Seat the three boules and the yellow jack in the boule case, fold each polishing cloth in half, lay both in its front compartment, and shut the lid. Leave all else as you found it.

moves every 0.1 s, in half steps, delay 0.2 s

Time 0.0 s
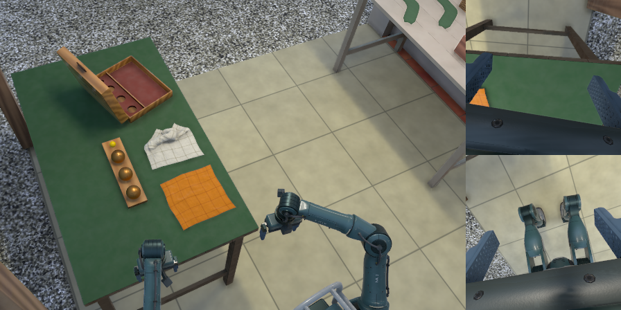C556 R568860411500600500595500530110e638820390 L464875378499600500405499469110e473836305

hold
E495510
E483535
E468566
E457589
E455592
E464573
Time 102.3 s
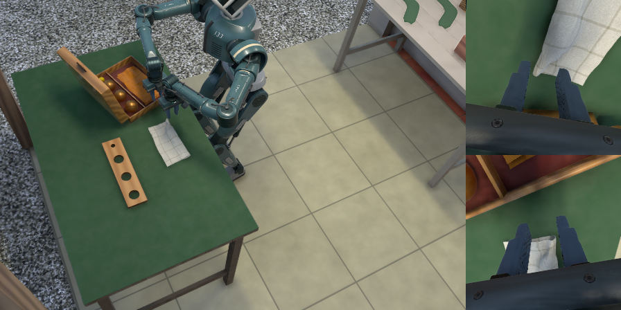C556 R444912605500600501582500557030e428851676 L465912574500600500418500443030e531850533

R534520445500508500500 L544522403500508500500
R533520447500508500500 L542520407500508500500
R529516456499508502500 L537518422500508500500
R520512470 L526514444
R511506483498502499500 L512506470498502499500
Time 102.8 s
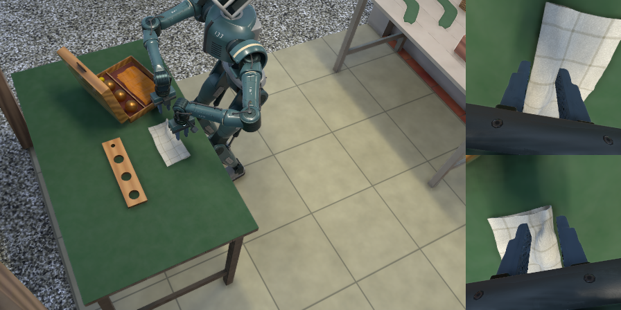C556 R454918590500600501586499550030e437855662 L478919548500600500414500450030e551851532

R503502495 L504502491
hold
hold
R500516500 L501518503
R501536498500498500500 L499536506500498500500
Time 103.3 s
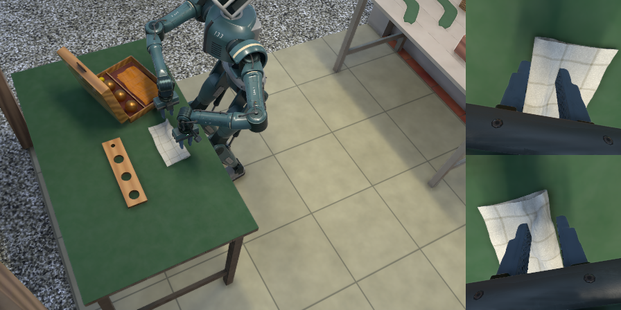C556 R456919587500600500587500549030e439856660 L480920543500600500413500451030e553851532

R502552496 L498550508
R502556496500498500500 L499556506500496500500
R501548498 L500550504
R501536498499498502500 L501536503
R500530500 L499528502e493504501
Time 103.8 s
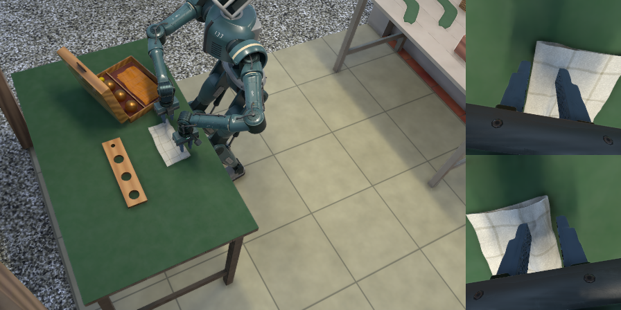C556 R456930587501600500587499550030e441862659 L480931544500600500414500449030e551855532

R502526501 L499524502e488500501
R500516500 L500516500
R500506500501500498470 L501506498500500500470
R499506502
hold
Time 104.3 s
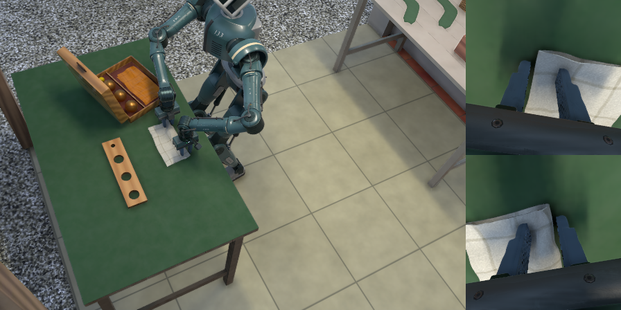C556 R456936586499600500586501551030e443864658 L480937545500600499414500449030e549855532

R502506505 L504502497
hold
L504508496
hold
R496504503 L504504496
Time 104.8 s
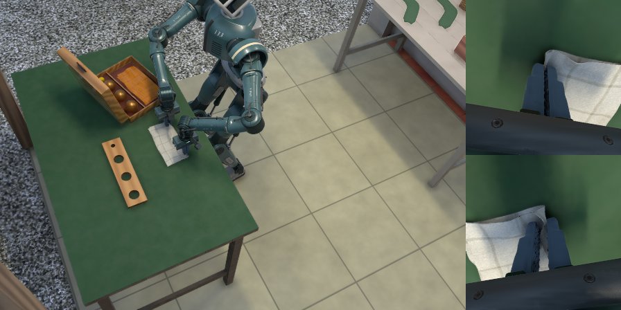C556 R456936587500600500586500551010e442864659 L480937545499600500414499450002e549855532

R496500503 L504500496
hold
R497500501
hold
hold
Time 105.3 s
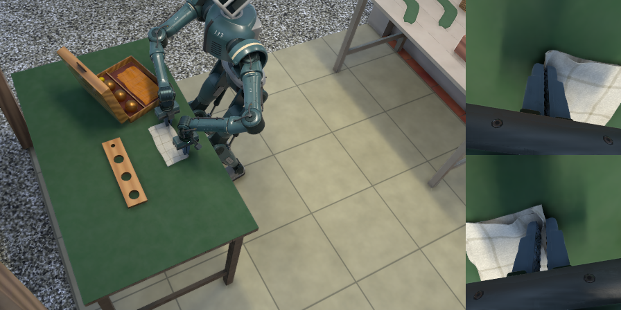C556 R456935587501600500586499551008e442864659 L480936544500600500414500449002e550855532

hold
R487482494499498502500 L496480496500498500500
R475460488499494502500 L487458494500494500500
R465436480500492500500 L479434489500490500500
R459418475501490498500 L472418488500490500500
R457408474502488501500 L473408487500490500500
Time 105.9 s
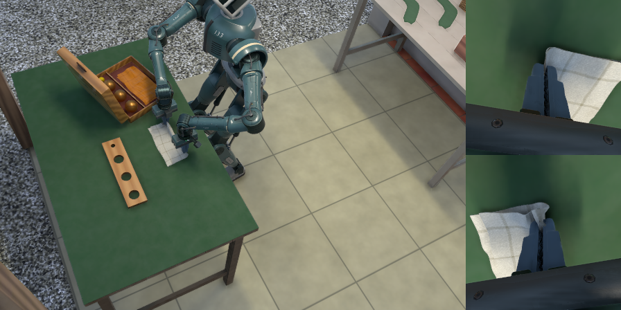C556 R450925584500600500584500555002e442859658 L477925542500600500417500445002e550853532

R461406476500490500500 L473406487498490499500
R462404479500492500500 L474406489499492497500
R460408487500492500500e512472490 L470408498501492498500e471470499
R452422512499492502500e487462512 L462422523500492500500e482482500
R443444543499492502500 L454442551500492500500
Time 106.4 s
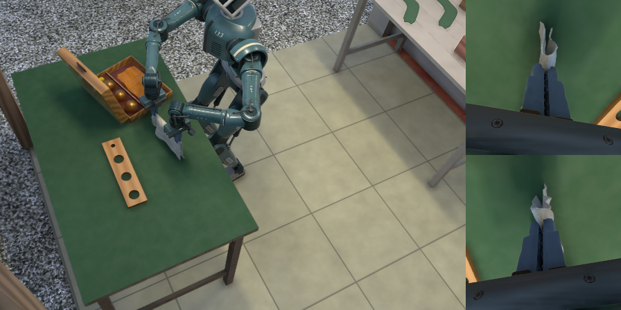C556 R439899579501600500578499562002e445848653 L469900541500600500422500438002e544846532

R441466569500494500500 L449468575e430480510
R443488583501496498500 L447488588500496500500e428480513
R445496589 L451496594500496500500
R448498590500496500500 L454498593
R448498590 L452498592500498500500
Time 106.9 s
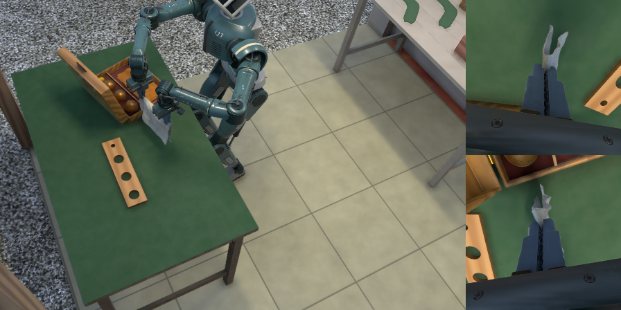C556 R425892597500600500576500565002e430842672 L456894560500600500424500435002e527843535

R446498590503496499500 L452498592500496500500
R445498589503496499500 L452498592500496500500e422492539
R446498589 L452498592500496500500e424490545
R446498589500498500500 L452496592e426494550
R444498590500496500500 L450498591502498501500e427494557
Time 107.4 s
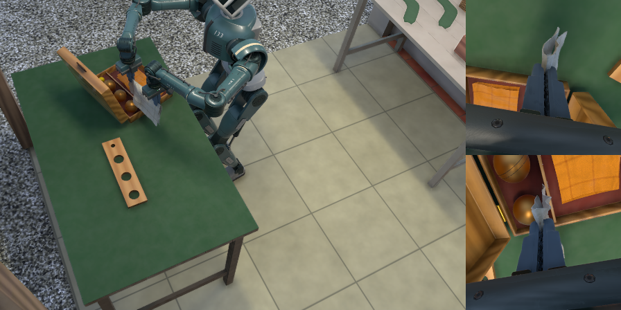C556 R410892621500600500574500568002e421842696 L443893586501600500426500432002e505841545

R441502587 L446502589502496501500
R437508582502498501500 L440508584
R429518574502498501500 L432518573499498502500
R426530564 L427528562
R440544548 L438544547
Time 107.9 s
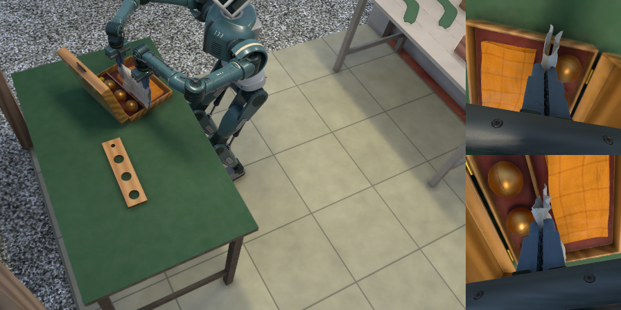C556 R393893645500600500572500569002e419844715 L427894610500600500428500430002e485842563

R462556537 L461558534
R490562529 L490566524
R516564526 L515566523e498528504
R534558530 L532560529e501522498
R541550538 L542552537
